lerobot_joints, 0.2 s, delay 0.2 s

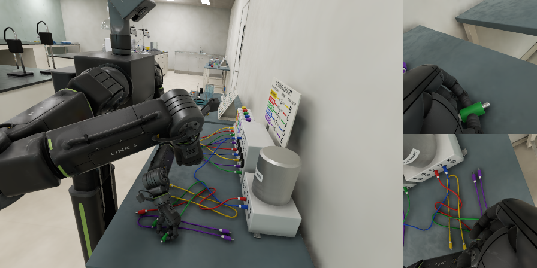R joints -39 77 51 130 119 -81 95, 322 -250 367, -24 92 -32, 42 -19 -89, 11, tips 14 23 90, 15 56 92, 5 36 63, -9 34 55, -18 33 50. L joints 24 -6 -91 82 -8 -58 86, 264 -251 5, -14 -35 -93, -93 37 0, 2, tips 15 -29 90, 16 -49 91, 5 -38 53, -9 -36 47, -18 -35 43. Torso joints 871. Base. Camera 361 -746 628, -2 91 -41, 99 6 9
{"right_j1.pos": -39.2, "right_j2.pos": 77.1, "right_j3.pos": 50.6, "right_j4.pos": 130.4, "right_j5.pos": 119.2, "right_j6.pos": -80.9, "right_j7.pos": 94.8, "right_grip.pos": 14, "right_thumb_x.pos": 14.4, "right_thumb_y.pos": 22.7, "right_thumb_z.pos": 90.4, "right_index_x.pos": 14.7, "right_index_y.pos": 56.1, "right_index_z.pos": 91.8, "right_middle_x.pos": 5.4, "right_middle_y.pos": 36.3, "right_middle_z.pos": 62.7, "right_ring_x.pos": -8.5, "right_ring_y.pos": 33.6, "right_ring_z.pos": 55.0, "right_little_x.pos": -18.3, "right_little_y.pos": 32.5, "right_little_z.pos": 50.4, "left_j1.pos": 23.8, "left_j2.pos": -6.1, "left_j3.pos": -91.4, "left_j4.pos": 81.7, "left_j5.pos": -8.3, "left_j6.pos": -57.8, "left_j7.pos": 86.4, "left_grip.pos": 3, "left_thumb_x.pos": 14.7, "left_thumb_y.pos": -28.8, "left_thumb_z.pos": 90.2, "left_index_x.pos": 15.6, "left_index_y.pos": -49.4, "left_index_z.pos": 91.4, "left_middle_x.pos": 5.3, "left_middle_y.pos": -37.6, "left_middle_z.pos": 53.1, "left_ring_x.pos": -8.7, "left_ring_y.pos": -35.5, "left_ring_z.pos": 47.2, "left_little_x.pos": -18.4, "left_little_y.pos": -35.4, "left_little_z.pos": 42.9, "t1.pos": 871.1, "forward.pos": 0.0, "left.pos": 0.0, "turn_left.pos": 0.0}

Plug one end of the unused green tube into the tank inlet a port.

{"right_j1.pos": -39.2, "right_j2.pos": 77.0, "right_j3.pos": 50.6, "right_j4.pos": 130.4, "right_j5.pos": 119.2, "right_j6.pos": -80.9, "right_j7.pos": 94.7, "right_grip.pos": 14, "right_thumb_x.pos": 14.2, "right_thumb_y.pos": 22.9, "right_thumb_z.pos": 89.9, "right_index_x.pos": 14.7, "right_index_y.pos": 56.2, "right_index_z.pos": 91.8, "right_middle_x.pos": 5.4, "right_middle_y.pos": 36.5, "right_middle_z.pos": 62.1, "right_ring_x.pos": -8.6, "right_ring_y.pos": 33.6, "right_ring_z.pos": 55.3, "right_little_x.pos": -17.2, "right_little_y.pos": 32.6, "right_little_z.pos": 49.9, "left_j1.pos": 23.5, "left_j2.pos": -6.4, "left_j3.pos": -91.5, "left_j4.pos": 80.8, "left_j5.pos": -8.8, "left_j6.pos": -57.4, "left_j7.pos": 86.7, "left_grip.pos": 6, "left_thumb_x.pos": 14.4, "left_thumb_y.pos": -26.0, "left_thumb_z.pos": 90.5, "left_index_x.pos": 15.2, "left_index_y.pos": -52.1, "left_index_z.pos": 91.8, "left_middle_x.pos": 5.3, "left_middle_y.pos": -37.6, "left_middle_z.pos": 53.0, "left_ring_x.pos": -8.7, "left_ring_y.pos": -34.5, "left_ring_z.pos": 47.2, "left_little_x.pos": -18.1, "left_little_y.pos": -35.5, "left_little_z.pos": 43.0, "t1.pos": 871.1, "forward.pos": -0.1, "left.pos": 0.0, "turn_left.pos": 0.0}
